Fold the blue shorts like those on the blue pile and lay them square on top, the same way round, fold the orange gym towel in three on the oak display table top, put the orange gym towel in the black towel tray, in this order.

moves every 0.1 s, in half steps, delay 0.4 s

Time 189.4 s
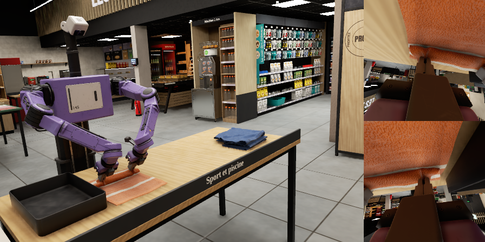C512 R394632568455575548427500431005e347546541 L425632597455575548427500431005e453546642

hold
hold
hold
R500496500503500503500 L500496500504500502500
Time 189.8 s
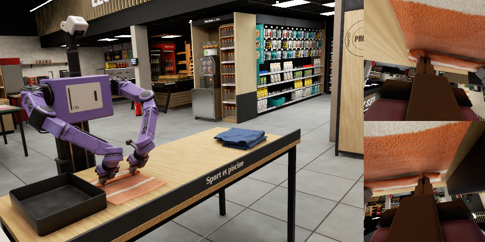C512 R395634567454574549427501431005e349549543 L425634596454575548427500431005e450549640

R500492500505500506500 L501494502507500505500
R500488500509500508500 L501490502510500510500
R500486500512500511500 L501486502513500513500
R500484500513500513500 L501482502516500513500
R500482500514500514500 L500482500516500513500
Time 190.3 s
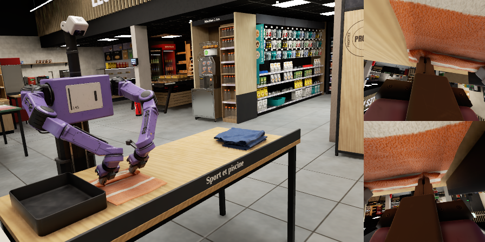C512 R395634567454574549427501431005e349549543 L425634596454574549427500431005e450549640

R500482500513498513500 L501484502513500513500
R500486500510498510515 L500488500510500510515
R503490500 L502490499
R503494497503500503530 L503494497504500502530
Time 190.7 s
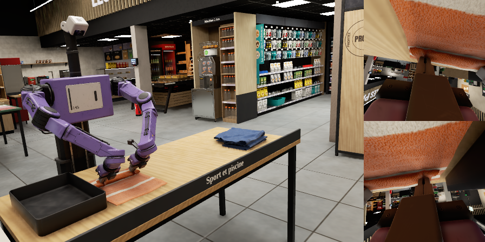C512 R395632567450568554427500431005e351550545 L426632596449567554427500431005e447551638

R506496495 L505496496501500502500
R505496493 L506496495
R507496492 L507496492
R505496493 L507496492
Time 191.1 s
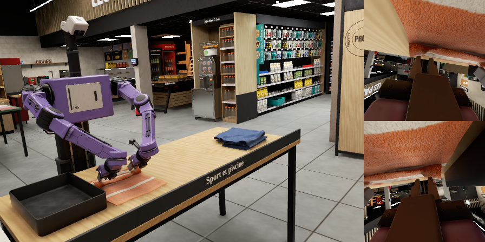C512 R395630567446562557428500431035e354551548 L426630596446562557427500431035e443553636

R506494495499500498500 L505494493499500498500
R506492495495500497500 L505492496496500495500
R507484492491500492500 L508484494491500492500e532476515
R508478491487500487500 L509478492487500487500
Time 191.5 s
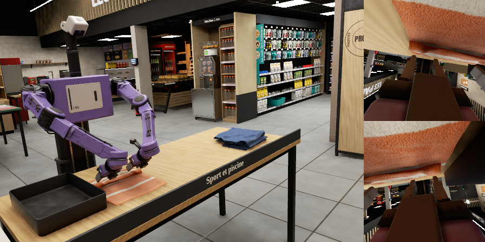C512 R396629566446562557428500431044e356552549 L427629595446561557427500431044e442554635

R513470487483500483500 L513470487482500484500
R514466486479500481500e468458464 L515466483479500481500
R516464482478500479500e468454467 L518464481478500479500
R519464479477500478500e468458469 L518466478475500479500
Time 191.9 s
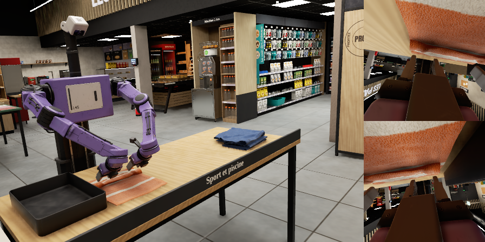C512 R397628565447565555428500431044e355550548 L428628594447564556427501431044e443552635

R521466478477500478500e473454476 L520466477475500479500
R522468477477500478500e473460478 L520468477475500479500
R522470477477500478500 L522470477477500478500
R524472476477500478500 L524472476477500478500
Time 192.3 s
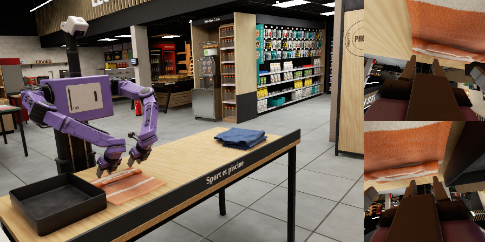C512 R399623562454575547428500431044e351543542 L430623591455575548427501431044e450545639

R526474472477500478500 L524474473477500478500
R526474472478500479500 L527474470478500479500
R527476470478500479500 L527476470478500479500
R527478470478500479500 L530476471478500479500e513478516
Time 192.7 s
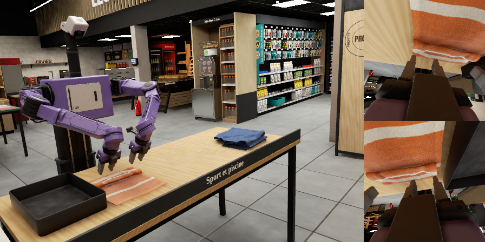C512 R403618559465586537428500431044e346537539 L434618588465586538427500431044e455537643

R529480472479500481500 L527480473479500481500e511478517
R526482474482500484500 L524482473482500484500e508486514
R521488481486500486500 L519488479484500487500e506484511
R514492486490500490500 L513492484490500490500
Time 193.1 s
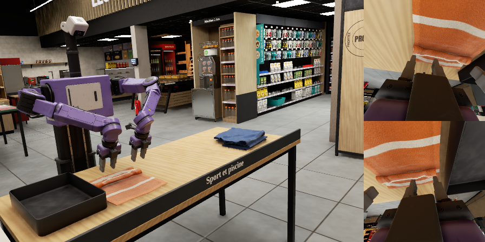C512 R407614554475593526428500431044e343531537 L438614583475593527427501431044e457530645

R508496491 L508496491
hold
hold
hold
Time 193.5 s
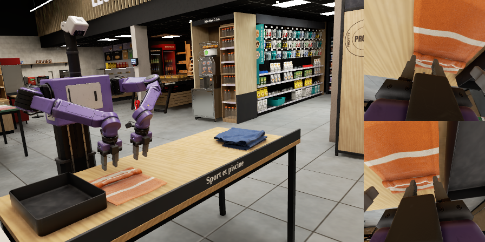C512 R411611550484597517428500431044e342528536 L442611579484597517427500431044e458528647

R497500505 L495500504
R492500509499500498504 L491500508497500500504
R485500517497500497500 L484502513496500498500
R479502522496500495503 L478502518495500497506
R471506528493500495500e470496488 L470506524493500495500
R466508535493502495504 L464508529492500493503
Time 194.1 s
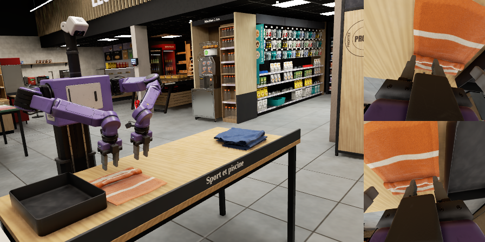C512 R412611549485598515428500431044e341527536 L442611578486598516427501431044e459527647

R464512539492500493500 L459514533492500493500e512488521
R463516540494500492504 L458516534492500493504e512494521
R463522540494500492500 L458520534492500493500e508498514
R463524540494500492504 L459524533492500493504e506498511
